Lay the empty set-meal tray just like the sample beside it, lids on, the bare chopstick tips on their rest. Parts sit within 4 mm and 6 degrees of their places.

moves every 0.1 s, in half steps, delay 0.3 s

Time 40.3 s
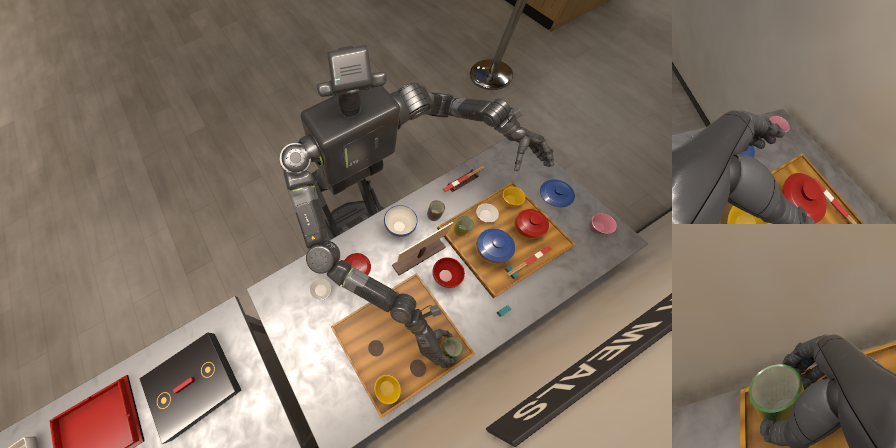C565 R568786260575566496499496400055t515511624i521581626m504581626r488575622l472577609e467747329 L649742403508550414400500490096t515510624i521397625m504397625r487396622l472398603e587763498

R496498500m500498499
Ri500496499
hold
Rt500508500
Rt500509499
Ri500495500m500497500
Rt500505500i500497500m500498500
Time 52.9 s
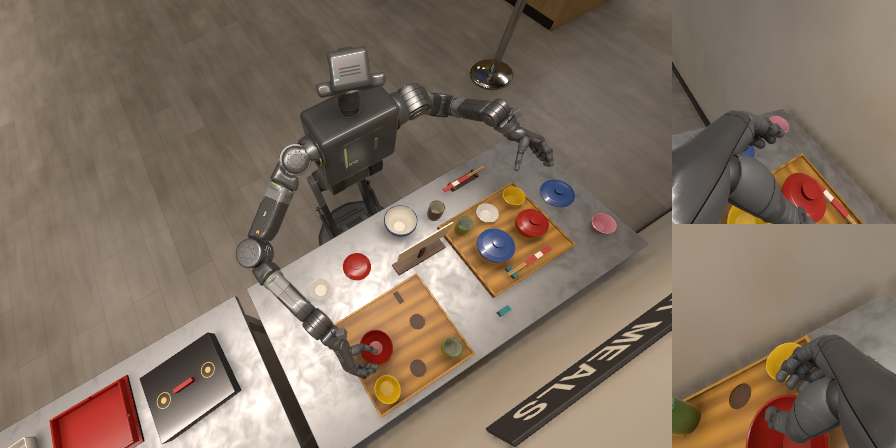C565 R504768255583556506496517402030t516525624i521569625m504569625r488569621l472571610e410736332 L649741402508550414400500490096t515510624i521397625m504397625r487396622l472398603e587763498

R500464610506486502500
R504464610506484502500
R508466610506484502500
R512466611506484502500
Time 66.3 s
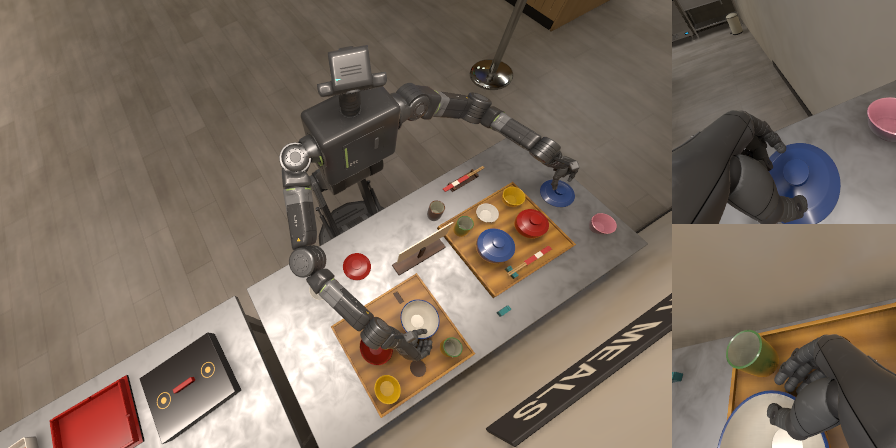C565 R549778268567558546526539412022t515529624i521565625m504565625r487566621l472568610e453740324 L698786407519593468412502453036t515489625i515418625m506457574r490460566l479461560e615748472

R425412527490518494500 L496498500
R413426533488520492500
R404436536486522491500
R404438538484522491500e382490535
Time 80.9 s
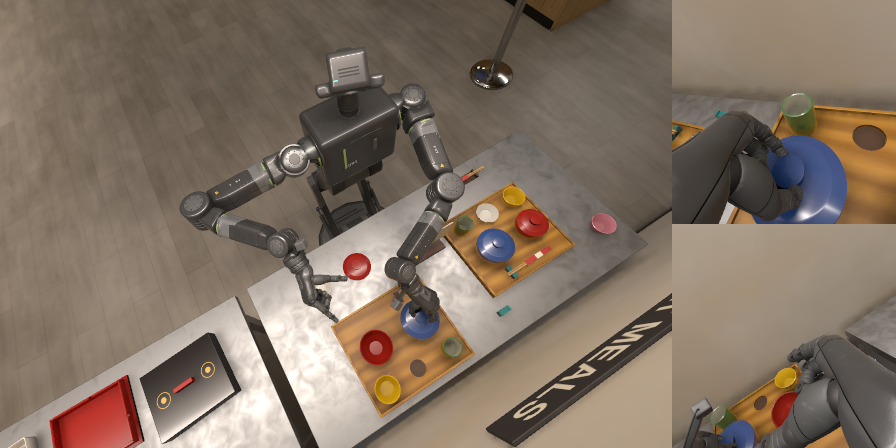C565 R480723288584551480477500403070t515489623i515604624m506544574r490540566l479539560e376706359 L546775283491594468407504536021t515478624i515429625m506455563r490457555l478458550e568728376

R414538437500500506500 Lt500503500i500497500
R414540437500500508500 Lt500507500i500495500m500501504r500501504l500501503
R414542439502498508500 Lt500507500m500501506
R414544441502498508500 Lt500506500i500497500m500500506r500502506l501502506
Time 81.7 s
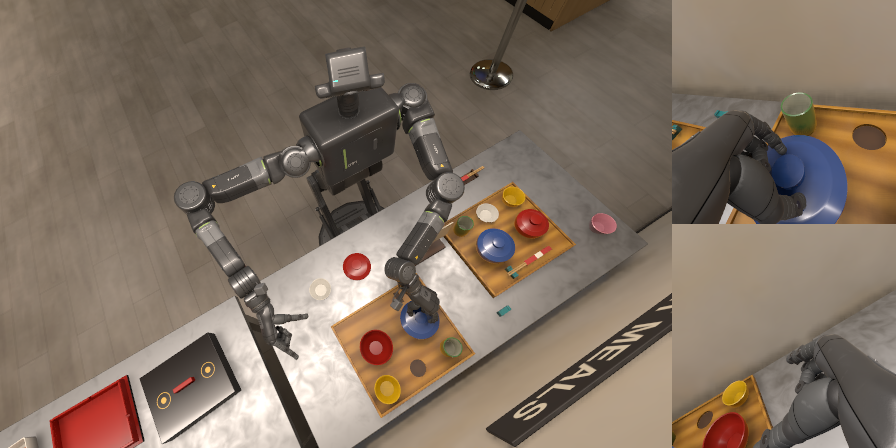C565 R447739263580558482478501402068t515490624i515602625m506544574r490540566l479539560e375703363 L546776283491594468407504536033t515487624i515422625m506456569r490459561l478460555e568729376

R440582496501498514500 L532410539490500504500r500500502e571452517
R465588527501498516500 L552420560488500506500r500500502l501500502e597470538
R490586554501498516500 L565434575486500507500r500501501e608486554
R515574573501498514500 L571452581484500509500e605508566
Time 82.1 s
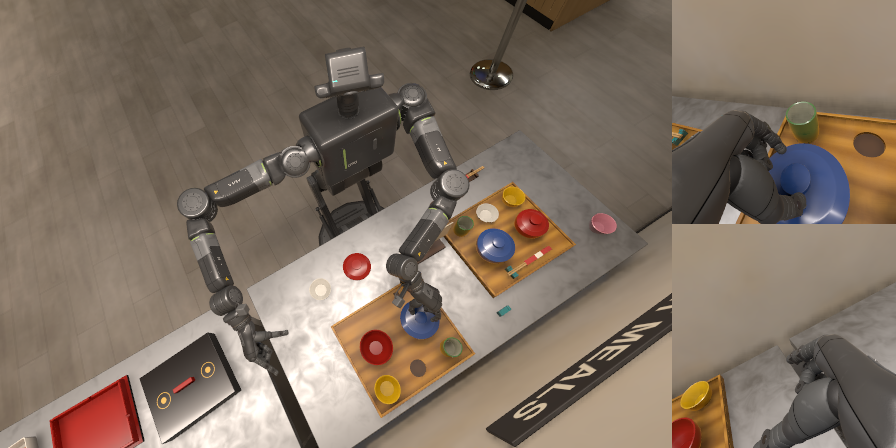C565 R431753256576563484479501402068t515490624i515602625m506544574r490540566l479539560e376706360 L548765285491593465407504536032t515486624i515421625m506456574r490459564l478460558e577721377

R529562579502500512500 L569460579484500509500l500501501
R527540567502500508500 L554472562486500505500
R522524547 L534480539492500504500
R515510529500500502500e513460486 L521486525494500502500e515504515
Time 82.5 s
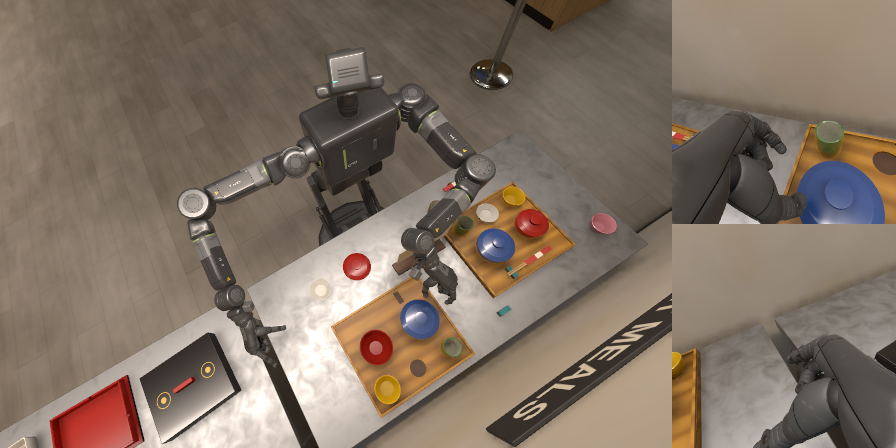C565 R430771268568571485479500402068t515490624i515602625m506544574r490540566l479539560e375703363 L561752301485588455407503535032t515486624i515421625m506456574r490460566l479461559e598721390

R517510525e521452477 L519488521496500502500e523498523
R521510527502498502500e521458477 L521490523496500502500
R521512529502498502500 L523490523496500504500
R517510527 L521488525494500504500
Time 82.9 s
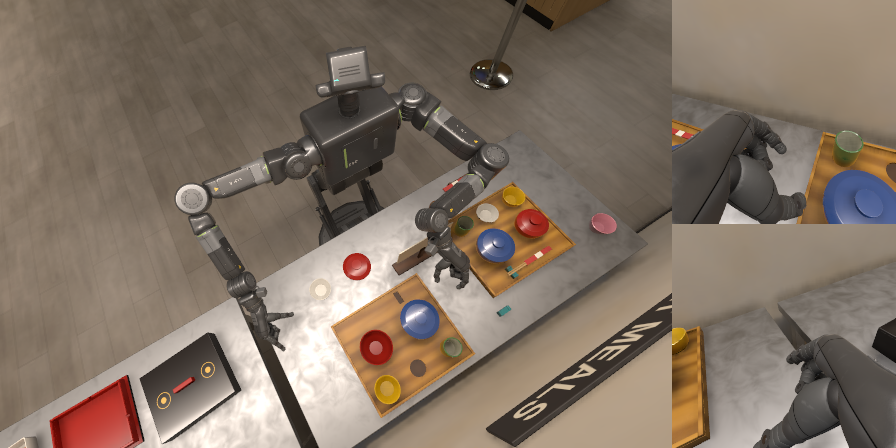C565 R433775274567573485479499402068t515490624i515602625m506544574r490540566l479539560e377694361 L566750306484585451406503535032t515486624i515421625m506456574r490460566l479461560e605722396

R517514533500500504500 L523486529494500504500
R530522553500500504500 L540476548490500504500
R545532580502498506500 L561468569486500505500
R556538598502498506500e542472456 L577462583482500507500e568496611
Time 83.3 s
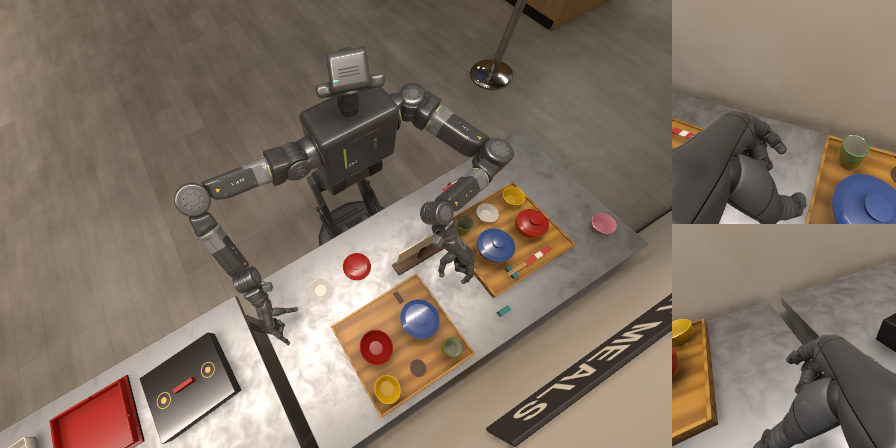C565 R436777279566574486480500402068t515490624i515602625m506544574r490540566l479539560e380689357 L570748310482583448406502535032t515486624i515421625m506456574r490460566l479461560e610722402

R558536598502500508500e552480444 L577460585482500509500e559492618
R558538596502500506500e561492434 L575460585482500509500e551490626
R556536590502498506500e561510434 L573462583482500509500e541490634
R545530576e554518442 L573462583482500507500e532484641
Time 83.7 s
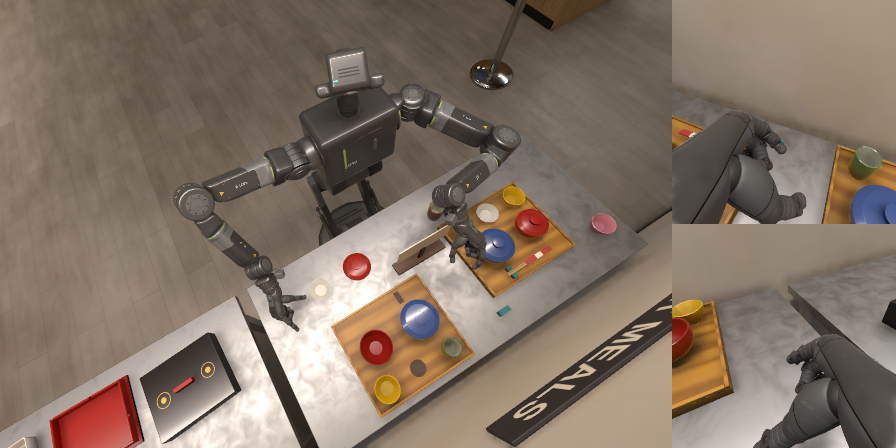C565 R446785297563577487481500402068t515490624i515602625m506544574r490540566l479539560e389683349 L584740325479576438406502535032t515486624i515421625m506456574r490460566l479461560e621721422

R534520557500500504500e542520456 L573460583480500507500e520478647
R517512531500500502500e525516475 L573462583482500507500
R508504512 L573460583482500509500
L573460583482500509500
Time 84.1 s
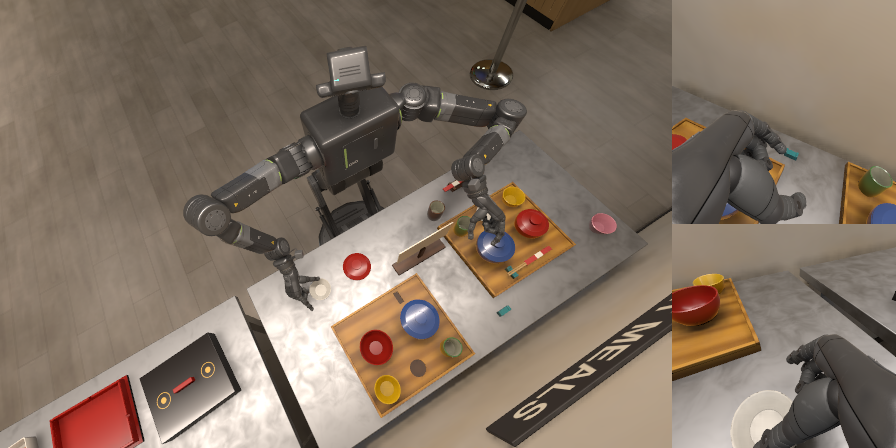C565 R455791312560579488481500402068t515490624i515602625m506544574r490540566l479539560e399685338 L598733341475566429406501534032t515486624i515421625m506456574r490460566l479461560e628719449

R500498500 L569464579482500507500
L557468564486500505500
L540478546490500504500
L523488521
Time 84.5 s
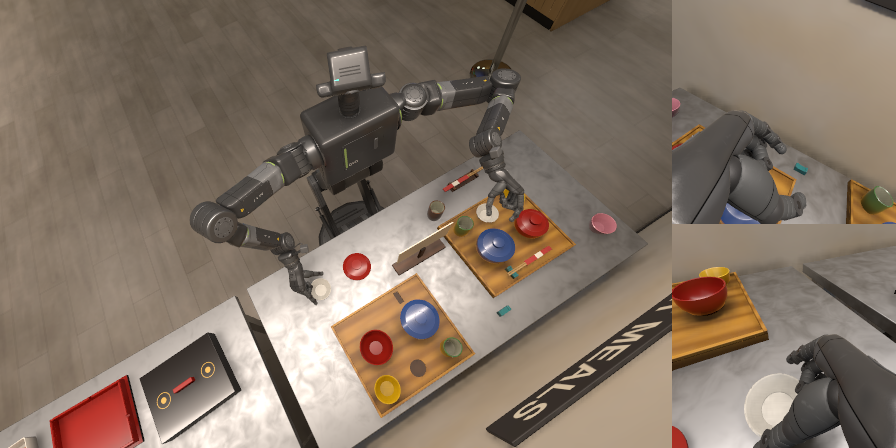C565 R456792314560579488481499402068t515490624i515602625m506544574r490540566l479539560e400686337 L612725357472555421406500534032t515486624i515421625m506456574r490460566l479461560e624712478

L510496506498500502500
hold
hold
hold
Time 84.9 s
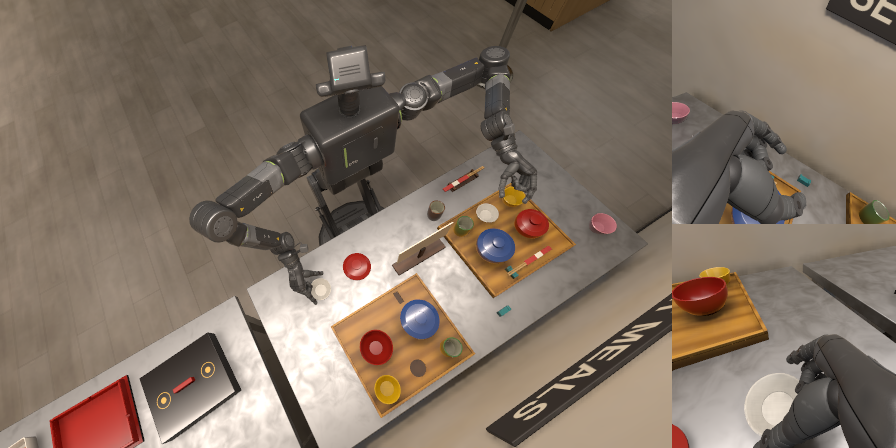C565 R456792314560579488481500402068t515490624i515602625m506544574r490540566l479539560e400686337 L617722363471550419406500534032t515486624i515421625m506456574r490460566l479461560e620708487

hold
hold
R504500502 L502502498
hold
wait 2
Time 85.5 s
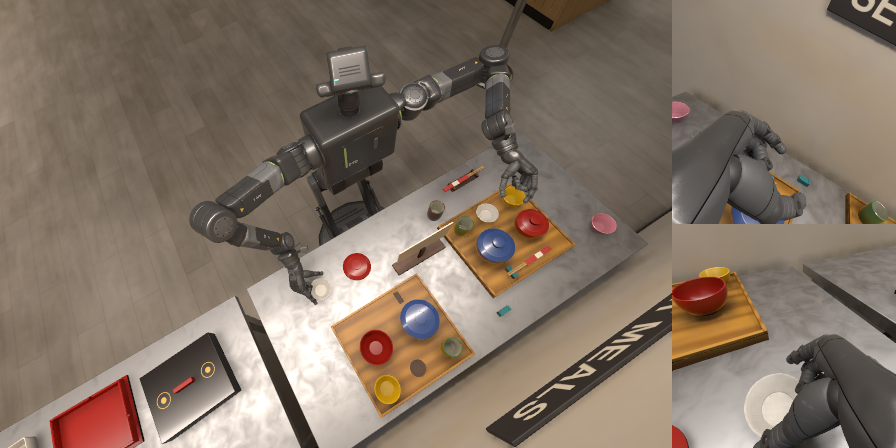C565 R456792314560579488481500402068t515490624i515602625m506544574r490540566l479539560e400686337 L617722363471550419406500534032t515486624i515421625m506456574r490460566l479461560e620708488

R500510498t500501500i500501500
R500522498
R500528500
R500524500
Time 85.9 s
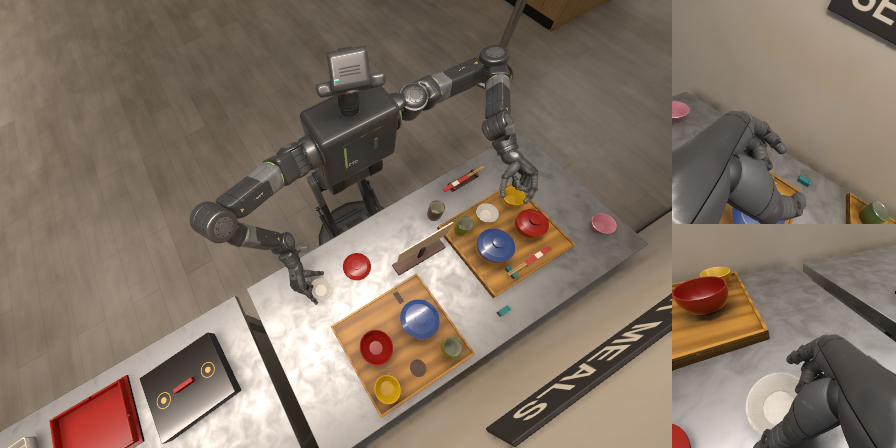C565 R457792314560579488481499402068t515490624i515603625m506544574r490540566l479539560e400687336 L617722363471550419406500534032t515486624i515421625m506456574r490460566l479461560e620708487

hold
Ri500499500
R500498498
hold
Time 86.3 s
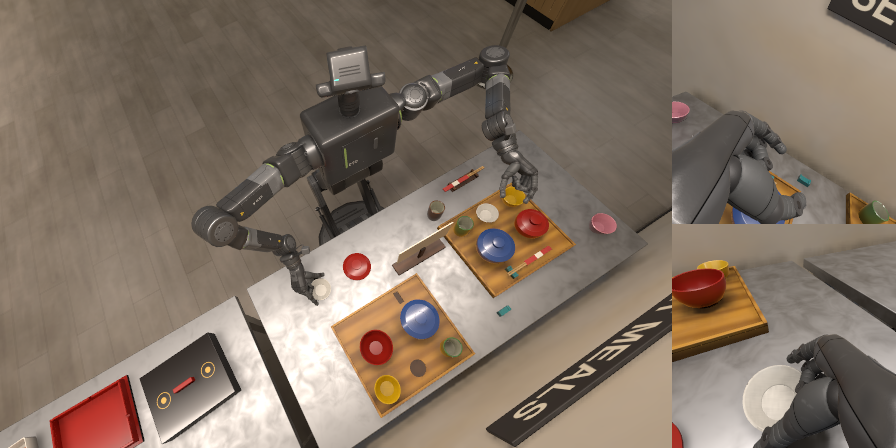C565 R456797314560579488481500402068t515491624i515603625m506544574r490540566l479539560e399692336 L617722363471550419406500534032t515486624i515421625m506456574r490460566l479461560e620708487

hold
Rt500505501i500492501
R500500500
Ri500494500
Rt500502500i500497500
Rt500503500
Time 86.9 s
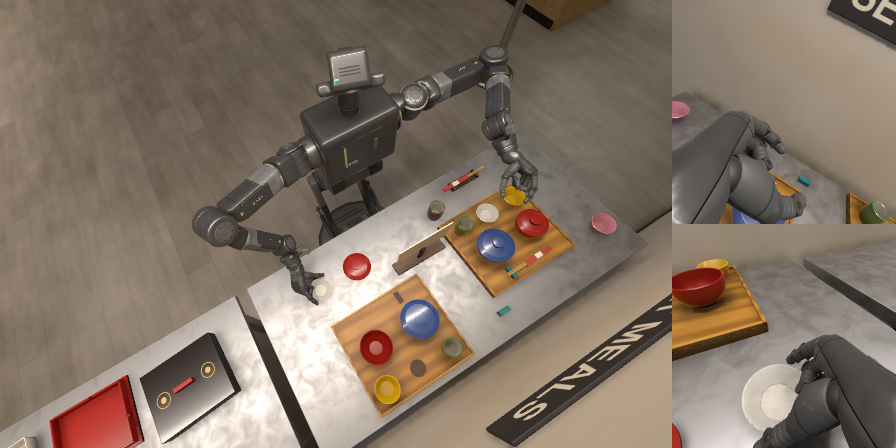C565 R456797314560579488481500402061t515494625i515597625m506544574r490540566l479539560e399692336 L617722363471550419406500534032t515486624i515421625m506456574r490460566l479461560e620708487

hold
Rt500499500
Rt501503501i500494501m500500499r500501499l500500499
Rt500508501i500489501m500500497r500500497l500500497
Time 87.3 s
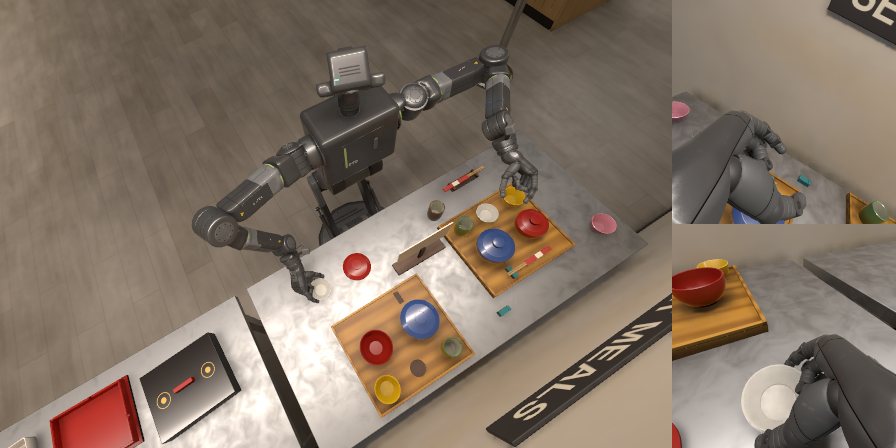C565 R456797314560579488481500402057t515497625i515593625m506544574r490540566l479539560e399692336 L617722363471550419406500534032t515486624i515421625m506456574r490460566l479461560e620708487

Rt500512501i500488500l501500497
R500494498m500500497r500500497
R502482498m500500497r500500497l501501497
R502474500t501511501i501490501m500500497
R500474500m500500497r500500497l500500498
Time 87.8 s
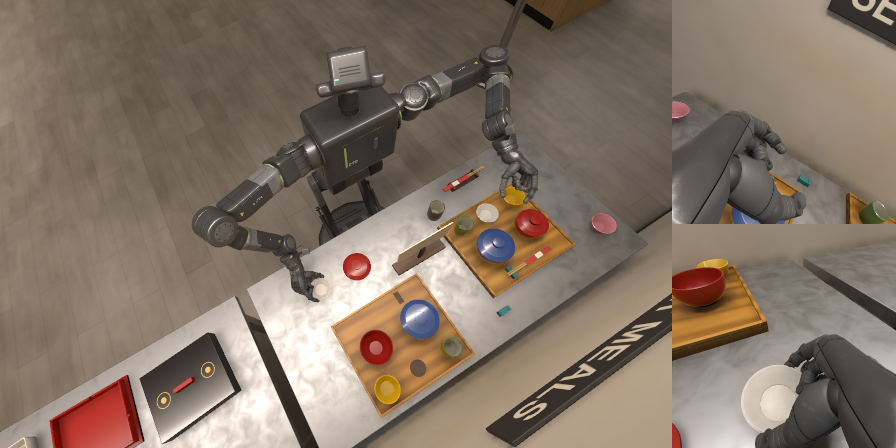C565 R456797314560579488481500402054t514498625i515590625m506544571r491540563l479539557e399692336 L617722363471550419406500534032t515486624i515421625m506456574r490460566l479461560e620708487

R500480500m500500497r499500497l500500498
hold
R500496500t500510501m500500497r500501498l500501498
hold
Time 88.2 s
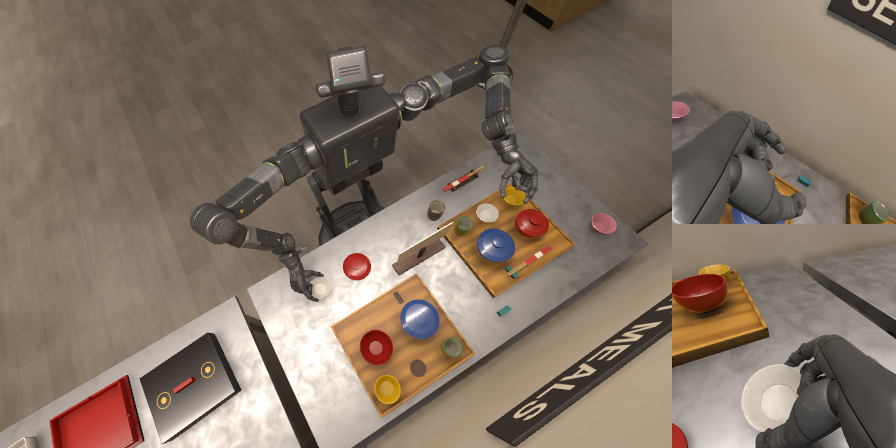C565 R456792314560579488481500402053t515499625i515591626m506544567r490540559l479540554e400687337 L617722363471550419406500534032t515486624i515421625m506456574r490460566l479461560e620708487

hold
Rm500501498r499501499l500501499 B500499501
B497495509
B491486523
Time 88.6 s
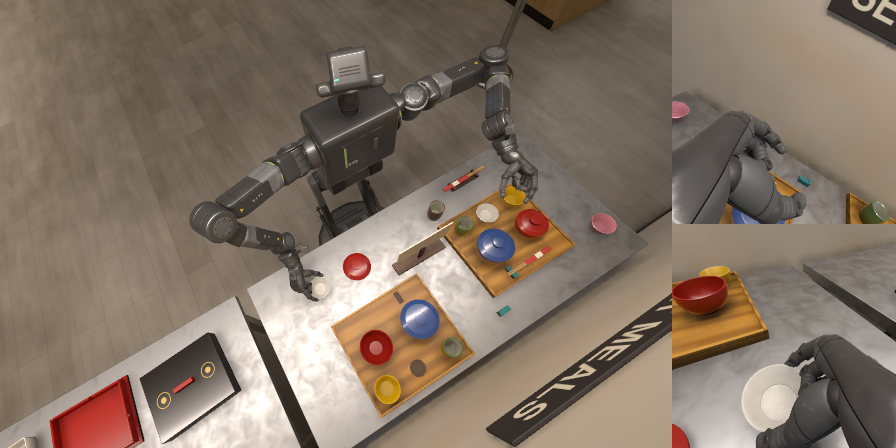C565 R456792314560579488481500402053t514499625i515591626m506544564r491541557l479541552e400687337 L617722363471550419406500534032t515486624i515421625m506456574r490460566l479461560e620708487

Rt501510501r500502499 B484475540
B479466555
B476459566
B475455572
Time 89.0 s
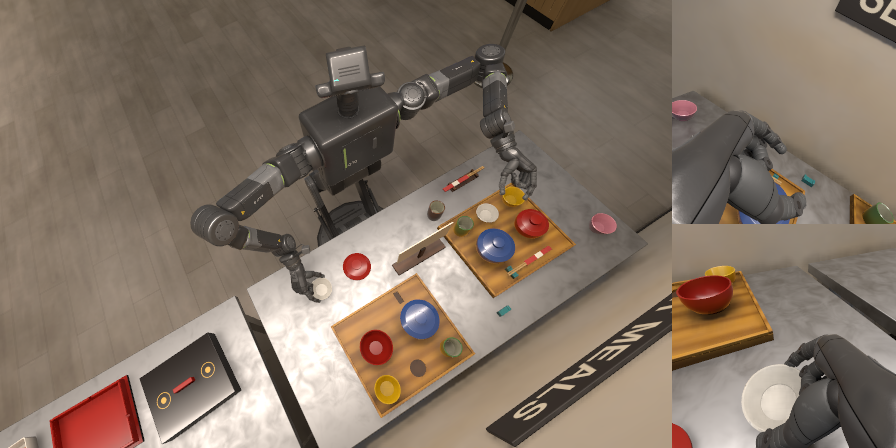C565 R459792312560579493489500401054t514499625i515591626m506545563r490542556l478541551e400687332 L616723373477550417404499527032t515486624i515421625m506456574r490460566l479461560e611708495

B474454573
R502500498500500500500 B476458568
B478462561
B483470549
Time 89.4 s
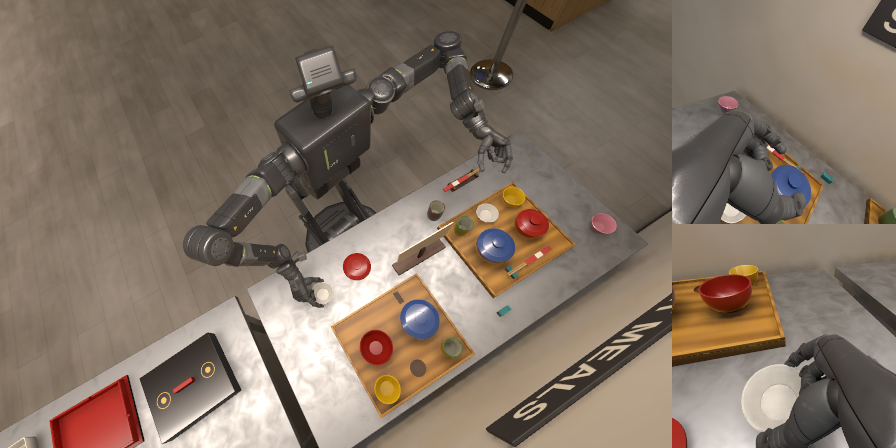C565 R460792307561579504506499400054t514499625i515591626m506545563r490543556l478541551e400687315 L603721395492550414400500509032t515486624i515421625m506456574r490460566l479461560e576708516

B488480534
R506498500 B494491516
hold
hold
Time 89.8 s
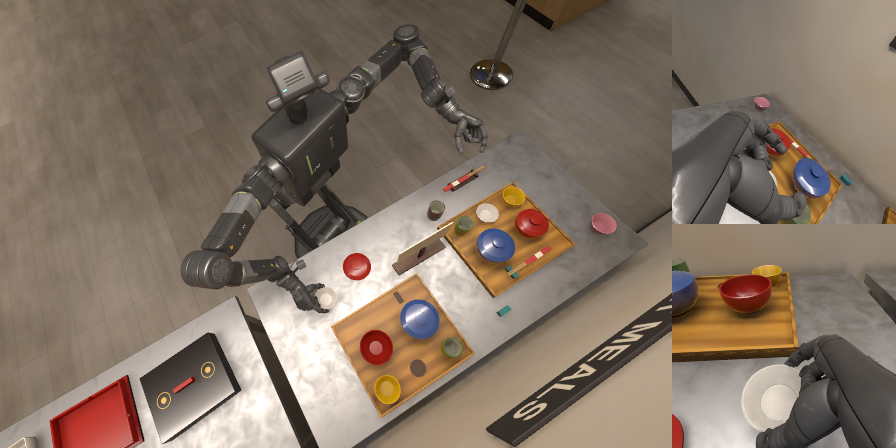C565 R463792303560579513521499402054t514499625i515591626m506545563r490543556l478541551e403687302 L591721411505550414400501495032t515486624i515421625m506456574r490460566l479461560e547708527

hold
hold
hold
L496496498
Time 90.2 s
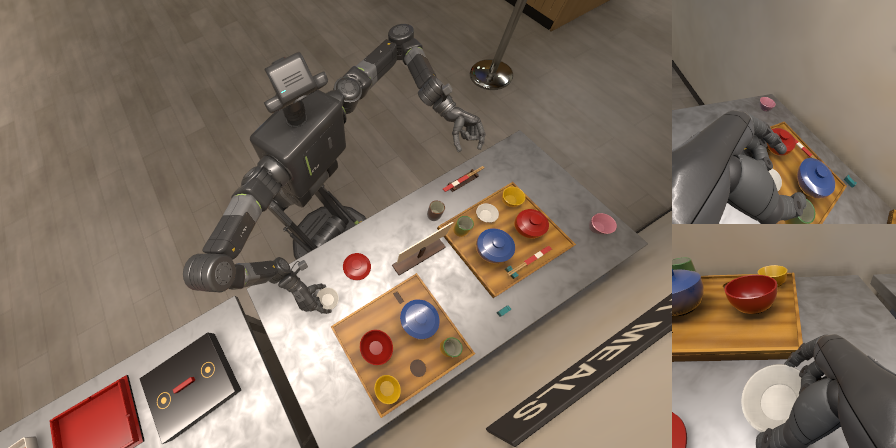C565 R464792303560579513522499402054t514499625i515591626m506545563r490543556l478541551e403687302 L593722412505550414400500494032t515486624i515421625m506456574r490460566l479461560e545708527

hold
hold
hold
R502478500
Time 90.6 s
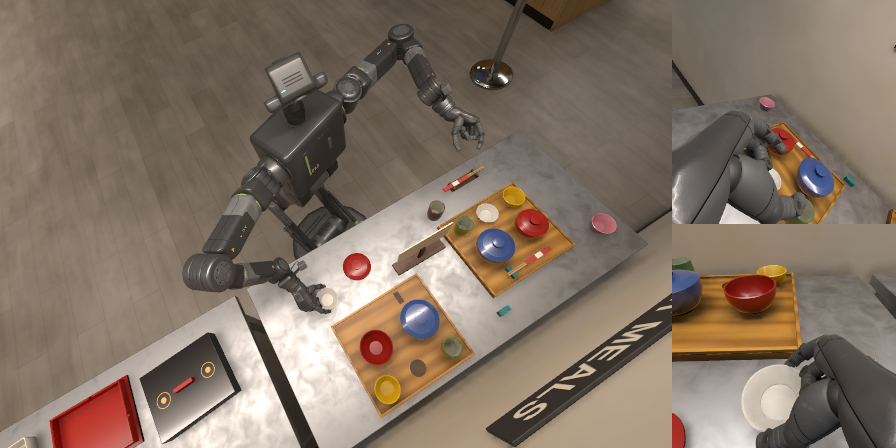C565 R464792303560579513522499402054t514499625i515591626m506545563r490543556l478541551e403687302 L591722412505550414400500494032t515486624i515421625m506456574r490460566l479461560e545708527

R500456500
R500430500
R500418500
R502424500
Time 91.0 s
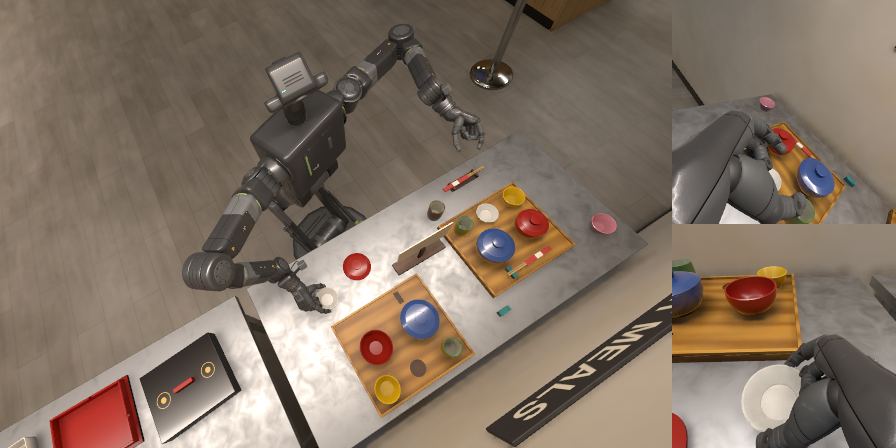C565 R464787303560579513522499402054t514499625i515591626m506545563r490543556l478541551e404682303 L592722412505550414400500494032t515486624i515421625m506456574r490460566l479461560e545708527

R500444500
R500472500
hold
hold
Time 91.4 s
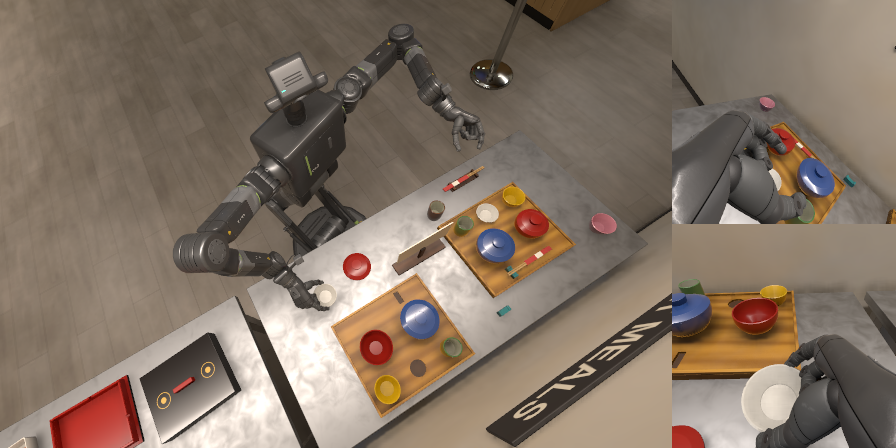C565 R464774303560579513522499402054t514499625i515591626m506545563r490543556l478541551e406666310 L592722412505550414400500494032t515486624i515421625m506456574r490460566l479461560e545708527

hold
hold
B502501504
B506502515
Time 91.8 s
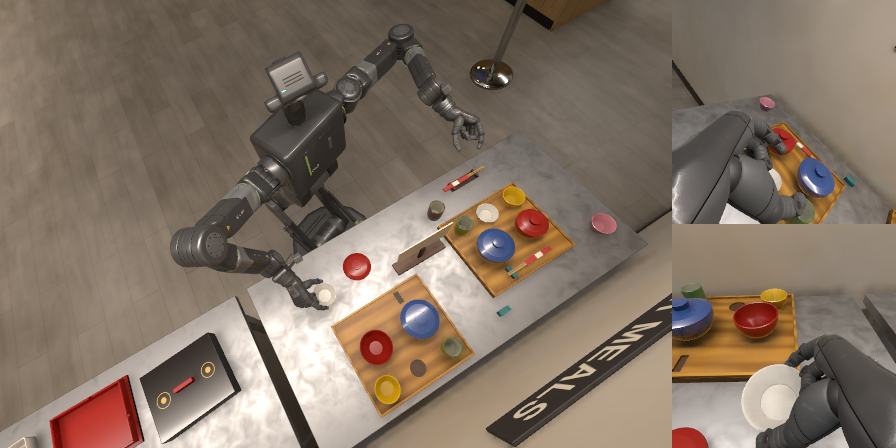C565 R464773303560579513522499402054t514499625i515591626m506545563r490543556l478541551e406665311 L592722412505550414400500494032t515486624i515421625m506456574r490460566l479461560e545708527

B513505532
B520507549
B526510561
B529511569
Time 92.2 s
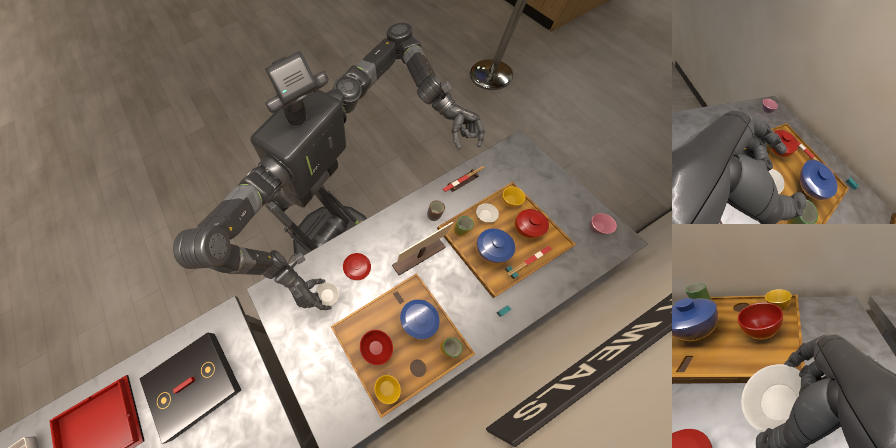C565 R470773303560579515526499403054t514499625i515591626m506545563r490543556l478541551e413665308 L593721417509550414401500490032t515486624i515421625m506456574r490460566l479461560e543708530

B530512572
B529511572
B526510565
B522509554
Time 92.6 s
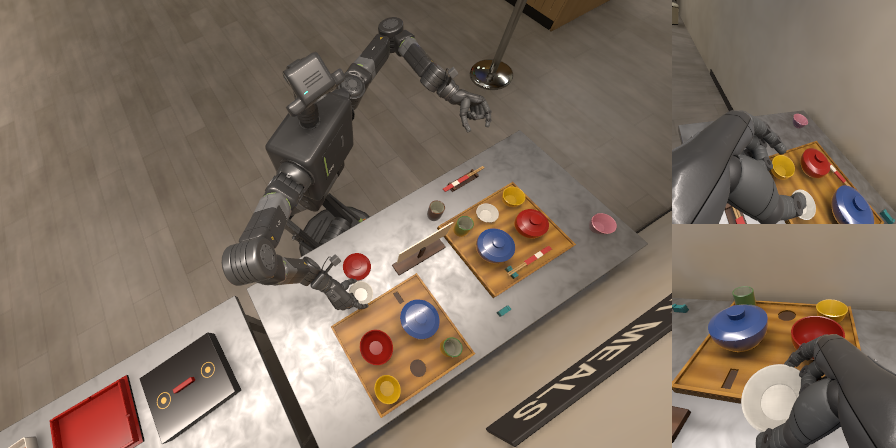C565 R506774304555579526544500410054t514499625i515591626m506545563r490543556l478541551e447665299 L605722440525550417404500471032t515486624i515421625m506456574r490460566l479461560e534708542

B517507541
Rt502510501i500489500 B509504523
hold
hold
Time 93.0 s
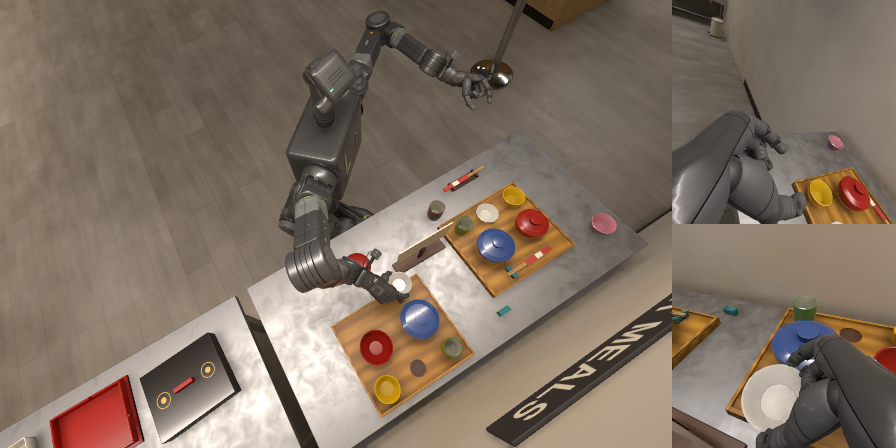C565 R534774312550579535557500418054t515499625i515591626m506545563r490543556l478541551e477665297 L611722462538550422410500456032t515486624i515421625m506456574r490460566l479461560e523708551

hold
hold
hold
hold
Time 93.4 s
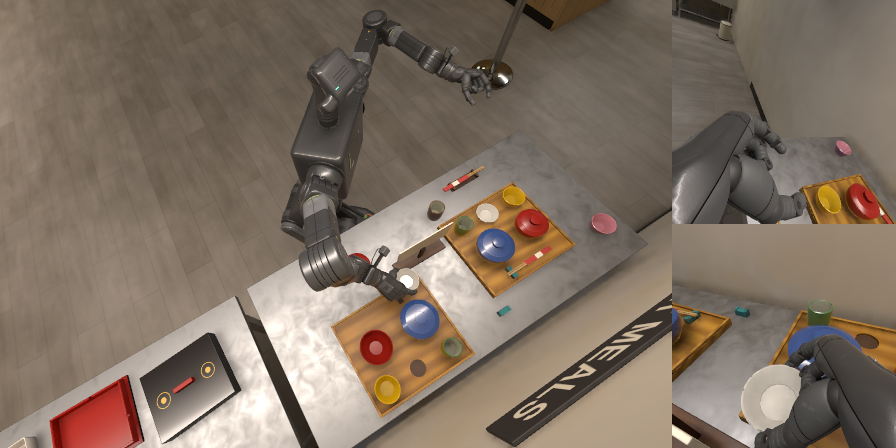C565 R535773313550579535559499419054t516499625i515590625m506545563r490543556l478541551e479665297 L610722464539550423411500455032t515486624i515421625m506456574r490460566l479461560e522708551

R503480484500504500500
R503458466500510500500t500511501
R504436440500516500500
R505432422500520500500
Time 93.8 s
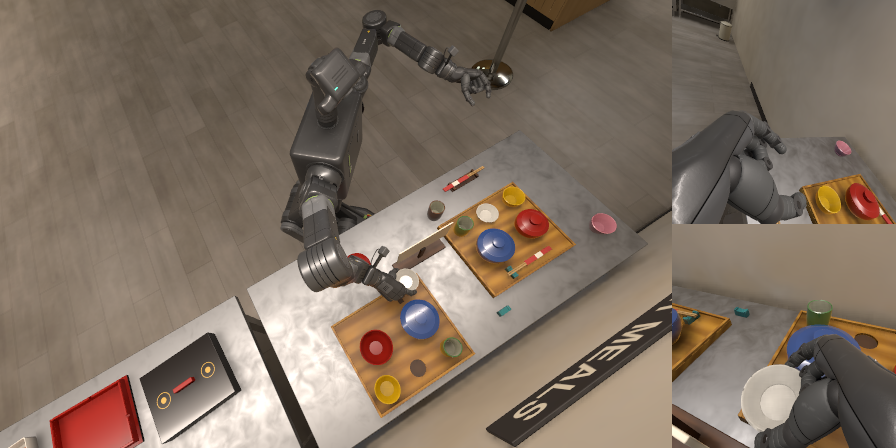C565 R536773312550579535558500418054t516499625i515590625m506545563r490543556l478541551e479664298 L611722463539550423411500455032t515486624i515421625m506456574r490460566l479461560e522708551

R506436404500526500500e447454536
R508450394500530500500t499510501i501490501e457474522
R508472388500530500500e482492507
R509488384500530500500e510504498
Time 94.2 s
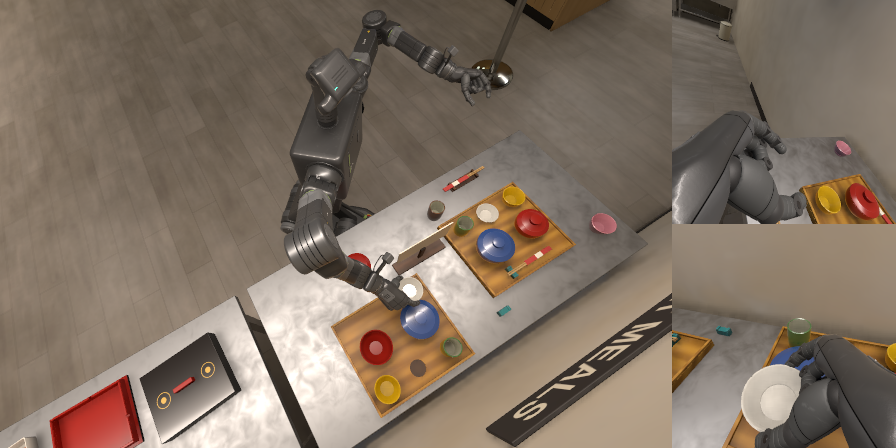C565 R537760298555579528547499412054t515499625i515590625m506545563r490543556l478541551e472652306 L610722464539550423411500455032t515486624i515421625m506456574r490460566l479461560e522708551

R511506386500532500500e527516487
R510520388500532500500e539526478
R510538392498530502500e547542468
R508552398498528502500e550552462
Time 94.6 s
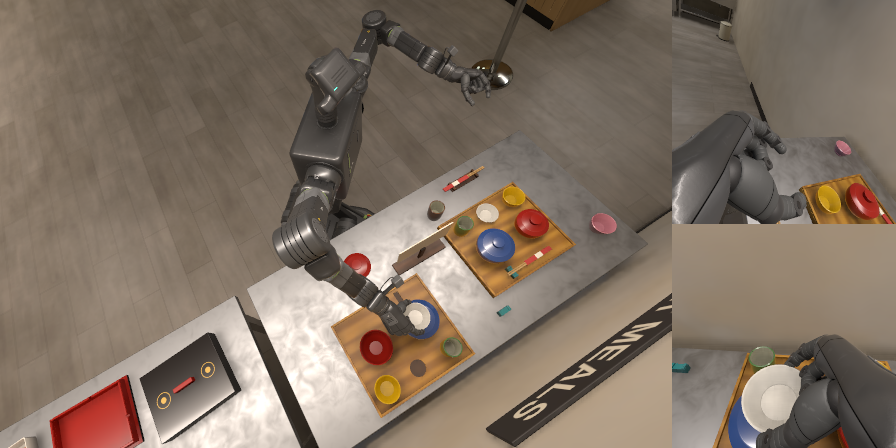C565 R539757275560579517528500404054t514499625i515591626m506545563r490543556l478541551e470653306 L610722463539550423411500455032t515486624i515421625m506456574r490460566l479461560e522708551

R508572410498526500500e550570456
R505586424500522500500
R504598444500516500500
R504602460498512500500
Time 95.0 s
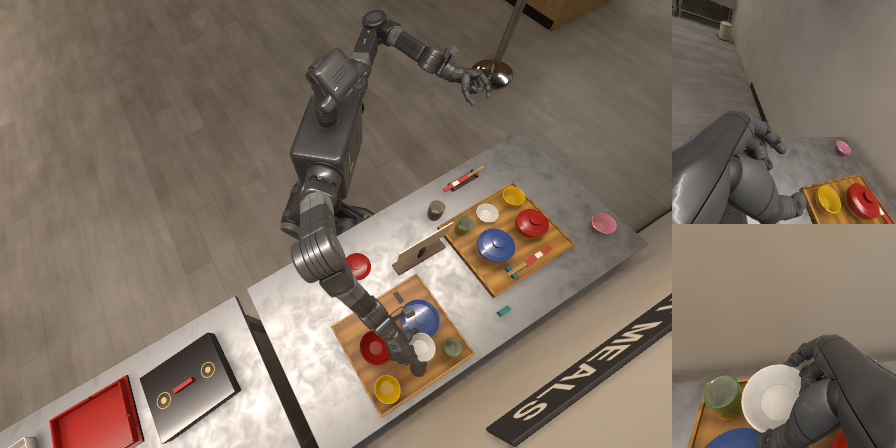C565 R541767254561579505509500400054t514499625i515591626m506545563r490543556l478541551e479663299 L610722463539550423411500455032t515486624i515421625m506456574r490460566l479461560e522708551

R501590474498508500500
R499566486
R500534494500502500500
Rt502510501
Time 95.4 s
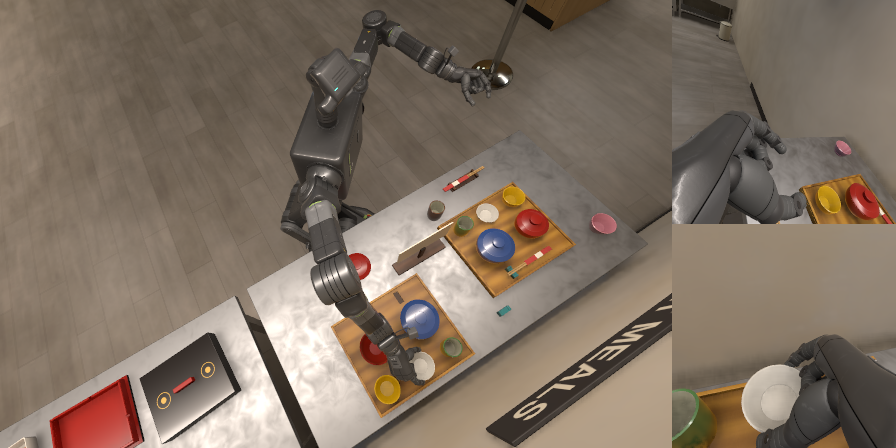C565 R541786245562579500500500400054t514499625i515591626m506545563r490543556l478541551e486680291 L610722463539550423411500455032t515486624i515421625m506456574r490460566l479461560e522708551

hold
hold
hold
hold
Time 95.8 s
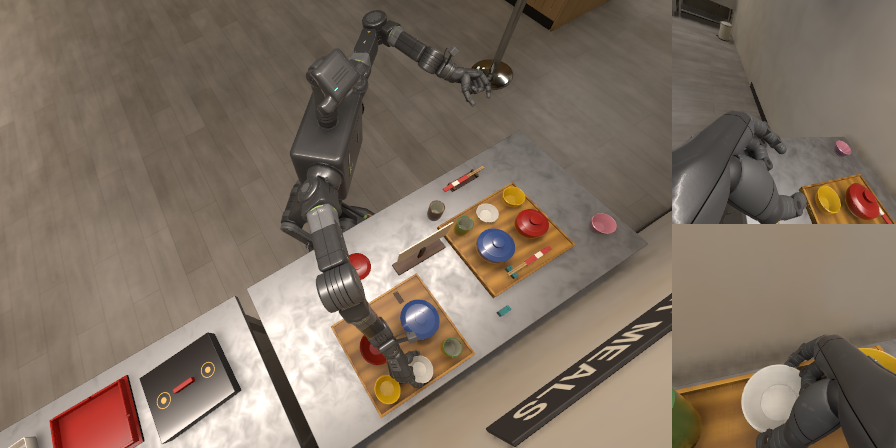C565 R541791244562579499499500400054t515499625i515591626m506545563r490543556l478541551e486685289 L610722463539550423411500455032t515486624i515421625m506456574r490460566l479461560e522708551

R498502502
R496506504502500498500
R496512504
R498514502
R500514500
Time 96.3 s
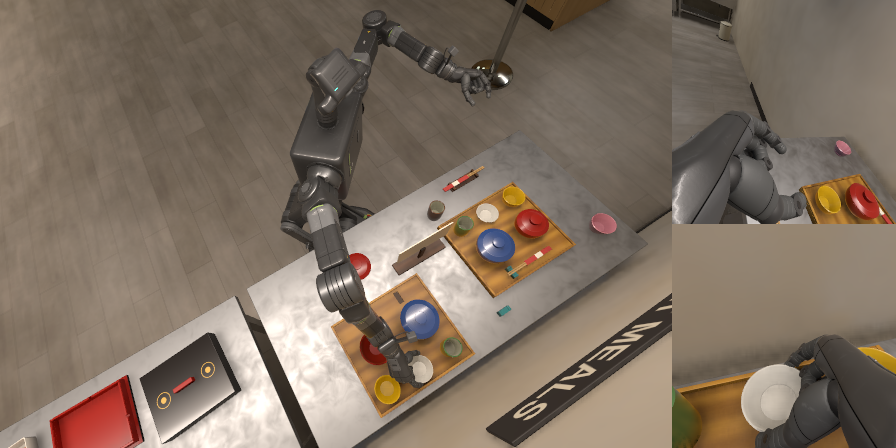C565 R541791244562579499499500400054t515499625i515591626m506545563r490543556l478541551e486685289 L610722463539550423411500455032t515486624i515421625m506456574r490460566l479461560e522708551

R502512502
hold
R500500500
R500500500
